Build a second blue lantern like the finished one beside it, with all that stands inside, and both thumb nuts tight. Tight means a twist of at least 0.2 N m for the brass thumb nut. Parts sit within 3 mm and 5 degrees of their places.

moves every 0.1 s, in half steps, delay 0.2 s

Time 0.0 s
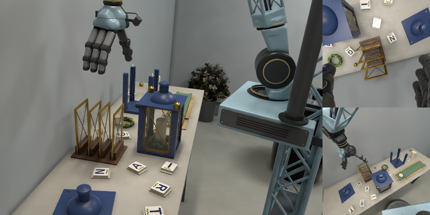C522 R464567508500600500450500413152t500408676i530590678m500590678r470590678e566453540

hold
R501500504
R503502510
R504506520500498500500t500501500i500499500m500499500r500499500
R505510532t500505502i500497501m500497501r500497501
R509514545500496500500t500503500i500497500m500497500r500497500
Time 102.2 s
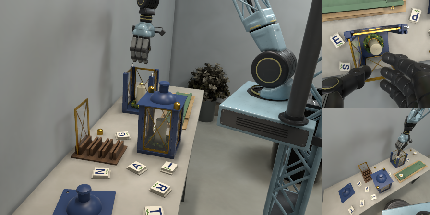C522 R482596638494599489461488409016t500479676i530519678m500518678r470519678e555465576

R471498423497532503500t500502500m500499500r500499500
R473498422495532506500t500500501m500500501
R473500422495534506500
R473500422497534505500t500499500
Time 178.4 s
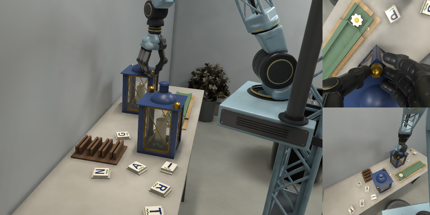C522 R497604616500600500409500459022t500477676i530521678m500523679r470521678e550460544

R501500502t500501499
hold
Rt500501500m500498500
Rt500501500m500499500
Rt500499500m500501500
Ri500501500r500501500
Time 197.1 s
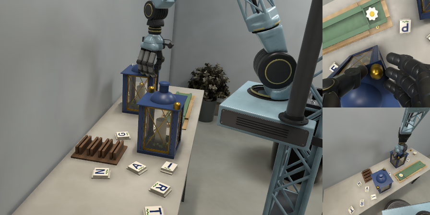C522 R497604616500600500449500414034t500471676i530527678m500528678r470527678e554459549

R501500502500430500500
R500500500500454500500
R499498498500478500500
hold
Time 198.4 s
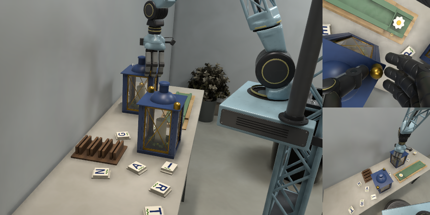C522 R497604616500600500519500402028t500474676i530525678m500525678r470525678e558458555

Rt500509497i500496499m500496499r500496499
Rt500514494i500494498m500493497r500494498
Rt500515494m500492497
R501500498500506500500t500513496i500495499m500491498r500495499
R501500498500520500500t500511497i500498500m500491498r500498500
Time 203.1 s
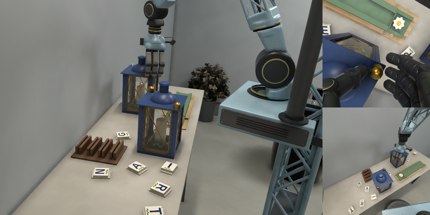C522 R497604615500600500519500402034t500470676i530527678m500527678r470527678e558458554

Rt500504500i500496500m500495500r500496500
Rt500505500m500494500r500495500
Rt500505500i500496500m500495500
Rt500501500i500500501m500499500r500499500
Rt500507498i500497499m500496498r500497499
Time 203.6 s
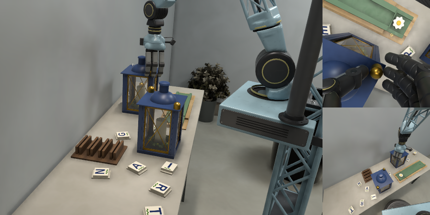C522 R497604615500600500519500402026t500473676i530524678m500523678r470524678e558458554

Rt500513495i500494498m500492497r500494498
Rt500514495i500493497r500493498
Ri500494499m500491498r500494499
R501500498500510500500
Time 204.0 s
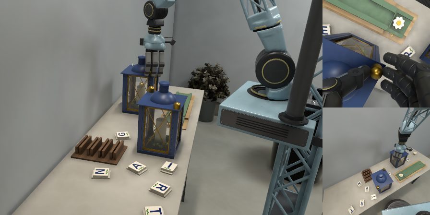C522 R497604616500600500519500402021t500478675i530520677m500522678r470519677e558458554

R501500498500526500500t500509497
R501500498500548500500t500508498m500492498r500501500
R501500498500566500500t500506498i500501500m500493498e486504479
R501500498500576500500t500504499i500502501r500503501
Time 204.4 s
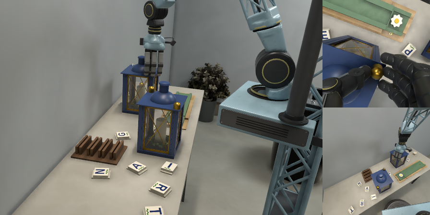C522 R497604616500600500506500400021t500479675i530516676m500522678r470515676e557458554

R499502498500580500500t500503499i500503501m500494499
R500502500500580500500t500502499i500503501m500495499r500503501
R500500500500580500500e478508475
R500500500500580500500t500502500
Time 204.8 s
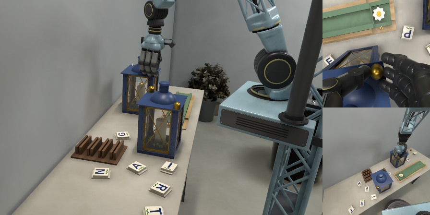C522 R497604616500600500451500413021t500478675i530518677m500522678r470517677e554459550

R500502500502578499500m500494498
R500502500500564500500t500504499
R500500500500546500500
R501500502500526500500r500499500
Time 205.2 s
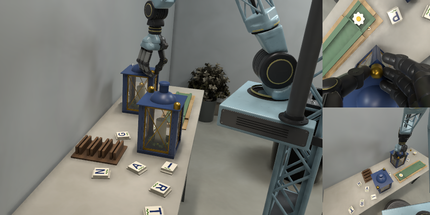C522 R497604615500600500411500454022t500477675i530519677m500522678r470519677e550460545

hold
Rt500503499
hold
R500500500m500496499
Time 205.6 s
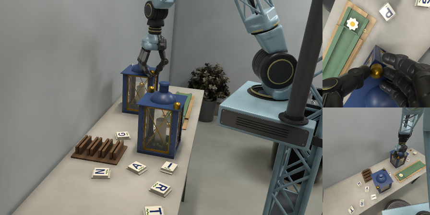C522 R497604615500600500405500469022t500477675i530519677m500522678r470518677e549461543

Rt500501500m500498500
Rt500499500m500501500
Ri500501500r500501500
Rt500499500i500502500m500501500r500502500
Rt500499500m500501500
Rt500497500i500503500m500502500r500503500
Rt500495500i500506500m500505500r500506500
Rm500504500r500507501
Ri500505501
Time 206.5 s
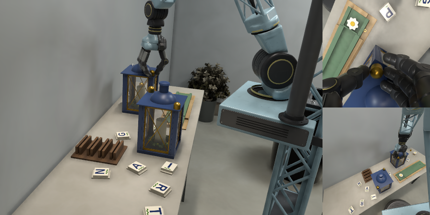C522 R497604615500600500405500469027t500475676i530521677m500525679r470521677e549461543

hold
Rt500499500r500502500
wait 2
R500500500500476500500
R500500500500450500500e507498510
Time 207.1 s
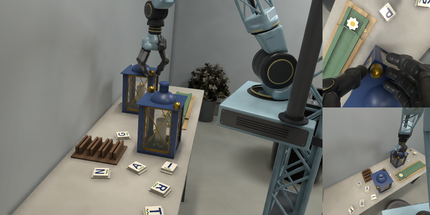C522 R497604615500600500405500469034t500471676i530527678m500528679r470527678e549461543

R501500502500428500500
R500500500500412500500
R501500502500406500500
R501500502500406500500
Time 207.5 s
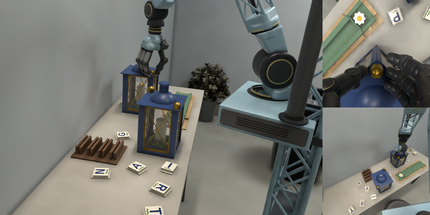C522 R497604615500600500420500440034t500471676i530527678m500528679r470528678e551460546

R498500501500408500500e516494520
R500500500500410500500
R500500500500428500500
R502498499500450500500
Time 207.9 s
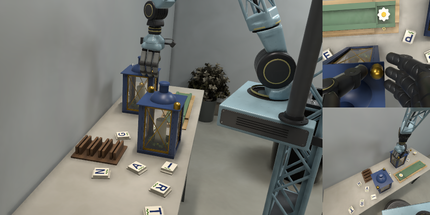C522 R497604616500600500478500402034t500471676i530527678m500528679r470528678e555458552

R500498500500472500500
R499498498
hold
hold
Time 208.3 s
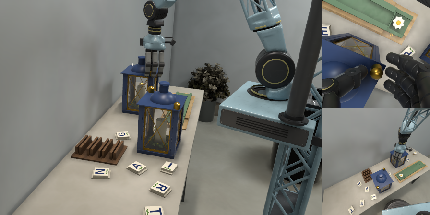C522 R497604616500600500519500402034t500471676i530527678m500528679r470528678e558458555

Rt500501500i500499500m500498499
Rt500504500i500495500m500494499r500496500
Rt500505500m500494500
Ri500495500r500496500
Rt500504500i500497500m500497500r500496500
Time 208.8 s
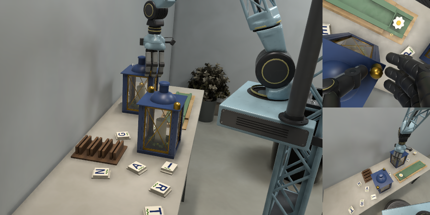C522 R497604615500600500519500402032t500471676i530526678m500526678r470527678e558458555

Rt500503499i500498499r500499500
Rt500509497i500495498m500495498r500496499
Rt500514495i500493498m500492497r500494498
Rt500512495i500495498m500493497r500495498
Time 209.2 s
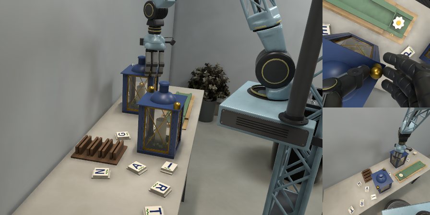C522 R497604615500600500519500402024t500476676i530521678m500523678r470523678e558458555

R500500500500510500500t500511496i500496499m500492498r500496499
R502500499500526500500t500509497
R501500498500548500500t500507498i500499501
R501500498500568500500i500501501r500501501e483504478
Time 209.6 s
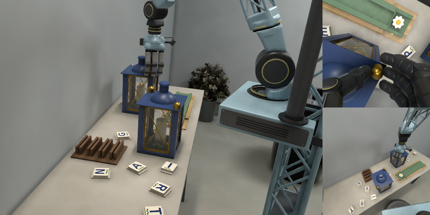C522 R497604616500600500514500401021t500479675i530515676m500523678r470517676e557458555

R499500498500578500500t500506499m500493499
R499502498500578500500t500504499i500502501m500494499r500502501
R500502500500578500500t500504499i500502501m500495499r500502501
R500502500500580500500t500503499i500503501m500496499r500503501e480508475
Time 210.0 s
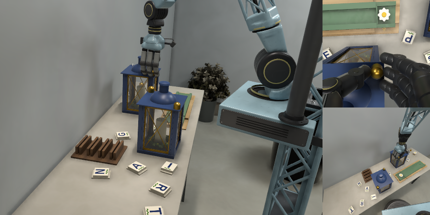C522 R497604616500600500464500407022t500478675i530515677m500522678r470518677e555459551

R500502500502580499500t500501500m500497499
R500500500502578499500i500503500r500502500
R500500500500566500500t500501500r500502500
R500502500500548500500t500501500m500497499
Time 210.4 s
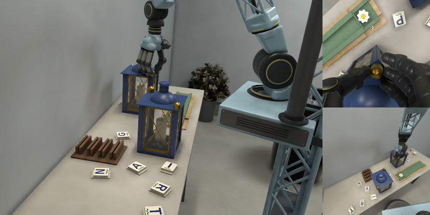C522 R497604615500600500418500442023t500477676i530518678m500523679r470520678e551460546

R500502500500526500500m500496499
Rt500503499i500499500r500499500
R501500502
Rt500504499m500496499
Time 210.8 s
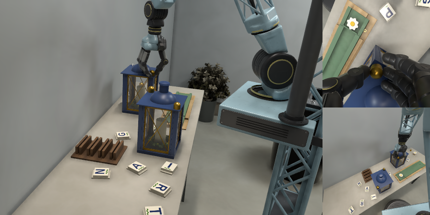C522 R497604615500600500405500469023t500476676i530520677m500522678r470522678e549461543

Rt500503499i500499500
Rt500501500m500498500
Rt500499500i500501500m500501500r500501500
Ri500502500
Rt500498500m500501500r500502500
Ri500502500m500501500r500502500
Rt500497500i500503500m500503500r500504500
Rt500495500i500506500m500506500r500505500
Ri500506501m500506500
Rm500505500
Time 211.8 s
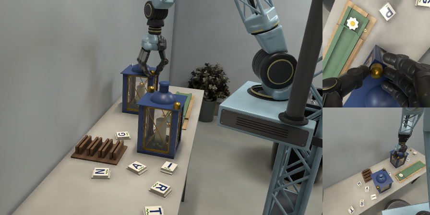C522 R497604616500600500405500469026t500475676i530521677m500524678r470523678e549461543

hold
Ri500502500
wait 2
R500500500500476500500m500500499e501500502
R500500500500450500500
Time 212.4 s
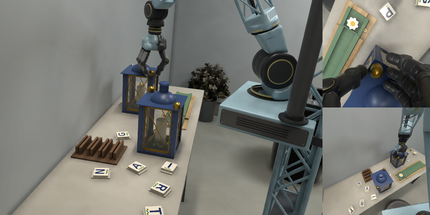C522 R497604616500600500405500469036t500470676i530527678m500530678r470527678e549461543

R500500500500426500500m500499500
R500498500500412500500m500498500
R500498500500406500500
R498500501500406500500e515494523
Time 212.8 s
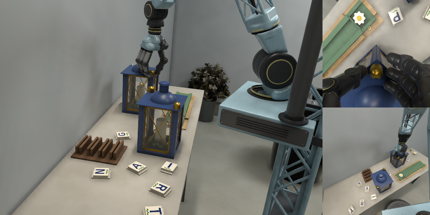C522 R497605615500600500420500440036t500470676i530528678m500529678r470527678e551460546

R501500502500408500500
R500500500500410500500
R500500500500428500500
R500498500500450500500
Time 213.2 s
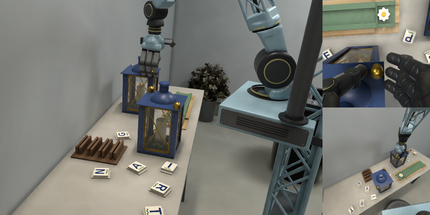C522 R497604616500600500478500402035t500470676i530528678m500528678r470527678e555458551

R499498498500472500500
hold
hold
Rt500502500i500499500
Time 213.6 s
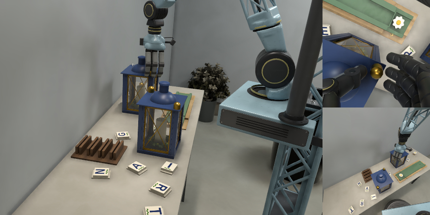C522 R497604616500600500519500402035t500470676i530528678m500528678r470527678e558458555

Rt500505500i500495500m500496500r500496500
Rt500506500
Rt500506500i500495500m500496500
Ri500496500m500496500r500496500
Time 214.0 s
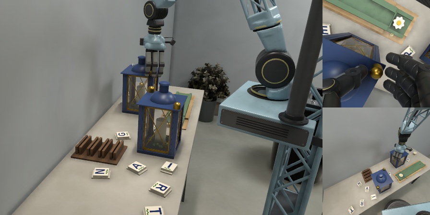C522 R497604616500600500519500402031t500472676i530526678m500526678r470526678e558458555

Rt500502499i500499500m500500501r500500501
Rt500506498i500497499m500498500r500498500
R500500500500512500500t500509497i500496499m500497499r500497499
R500500500500526500500i500497499
R501500498500546500500i500497499m500496499r500497499e487504485
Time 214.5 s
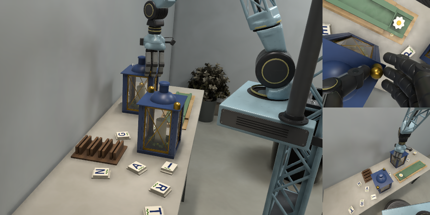C522 R497604616500600500519500402024t500477676i530521678m500524678r470523678e558458555

R501500498500566500500t500506498
R501500498500578500500t500505499i500499500
R501500498500580500500t500504498m500497499
R499500498500580500500t500503499i500501500r500501500e480508475
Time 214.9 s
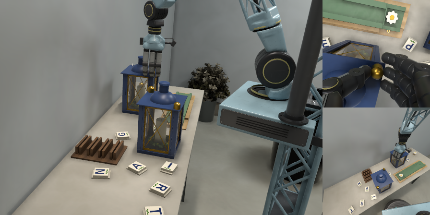C522 R497604616500600500487500401021t500479675i530518677m500523678r470519677e556458552

R499500498500580500500m500498499
R499500498500580500500t500502500i500502501
R500500500500578500500t500504499i500501501
R500500500500566500500t500505498m500497499e479508477
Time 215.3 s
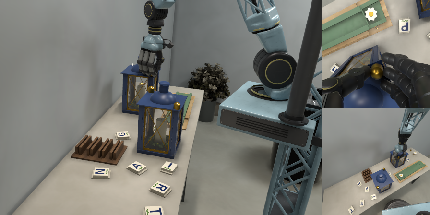C522 R497604616500600500433500426022t500478675i530518677m500523678r470520677e552459547

R498500501500548500500i500499500
R498500499500526500500t500504499m500497500
R500500500
hold
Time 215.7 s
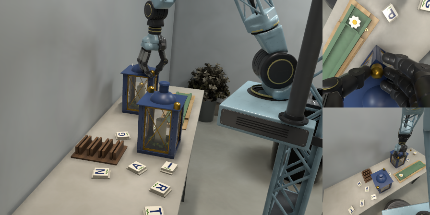C522 R497604615500600500406500465022t500478675i530519678m500523678r470520677e548461543

hold
R498500501500500500500t500503499m500498499
Rt500501500m500499500
Rt500500499m500501500
Rt500499500i500501500r500501500
R500500500i500502500m500501500r500502500
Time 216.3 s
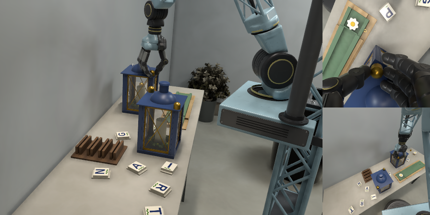C522 R497604616500600500405500469024t500477676i530519678m500524678r470520677e548461543

Rt500499500m500502500
Rt500498500i500503500m500503500r500503500
Rt500493500i500507500m500505500r500505500
Rm500503500r500505501
Rt500496500m500501500
hold
Ri500501500r500501500
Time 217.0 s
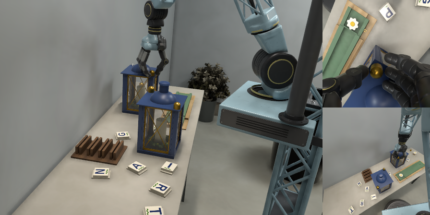C522 R497604616500600500405500469033t500472676i530525678m500528678r470525677e548461543

Rr500501500
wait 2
R500500500500476500500
R500500500500448500500
R500500500500426500500
R500500500500412500500e519494524
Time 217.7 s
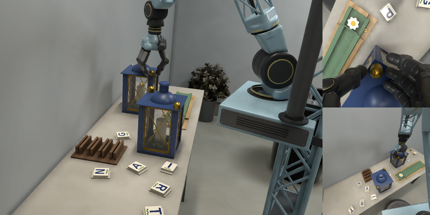C522 R497604615500600500407500463034t500470676i530527678m500528678r470527678e549461544

R500500500500406500500
R500500500500408500500
R501498502500408500500
R500500500500410500500e516496520
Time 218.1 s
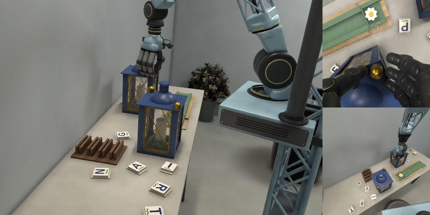C522 R497605615500600500446500416034t500470676i530527678m500528678r470527678e553459549

R500500500500428500500
R499498498500450500500
R500498500500472500500
hold
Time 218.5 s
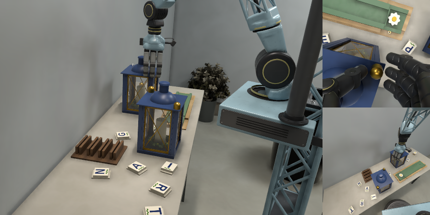C522 R497604615500600500507500400034t500471676i530527678m500528678r470527678e557458553

hold
Rt500501500m500498500r500499500
Rt500504500i500496500m500495500r500496500
Rt500505500m500494500
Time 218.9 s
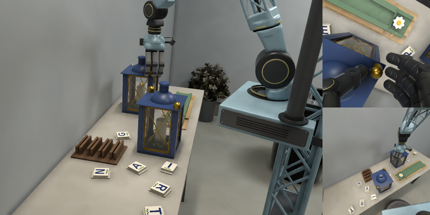C522 R497604615500600500519500402034t500471676i530527678m500528678r470527678e558458554

Rt500505500i500496500m500495500r500495500
Rt500501500i500500501m500499500r500500501
Rt500504499i500499500m500497499r500498500
Rt500510496i500495498m500494497r500496498
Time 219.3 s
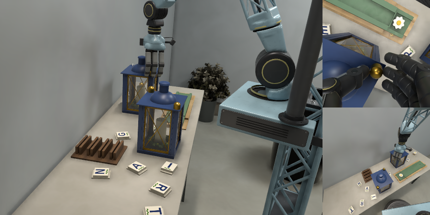C522 R497604615500600500519500402025t500475676i530523678m500523678r470523678e558458554

Rt500515494i500492497m500491497r500492497
Rt500513495i500494498r500494498
R502498499500510500500t500512496i500496499m500491498r500495499
R502498499500526500500r500498500
R501500498500548500500t500510497i500499500
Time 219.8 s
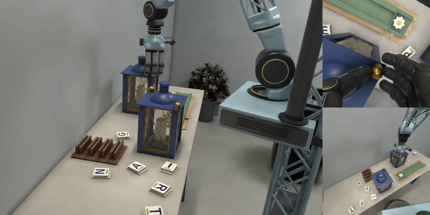C522 R497604616500600500519500402021t500478674i530518676m500522678r470517676e558458554

R501500498500568500500t500509497e484504482
R501500498500578500500t500507498i500501501m500491498r500501501
R499500498500580500500t500506498m500492498r500502501
R499500498500580500500t500505499i500502501m500493498e481506476
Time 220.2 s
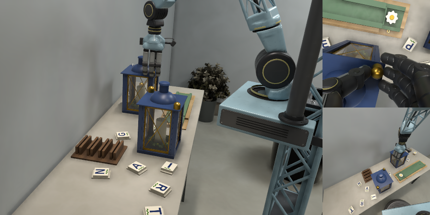C522 R497604616500600500486500401021t500479675i530516676m500523678r470515676e556458552

R499500498500580500500t500504499i500502501m500494499r500502501
R499500498500578500500t500503500i500502501m500495499r500503501
R500500500500578500500t500502499i500502501e480508475
R500500500500566500500t500502499i500502500
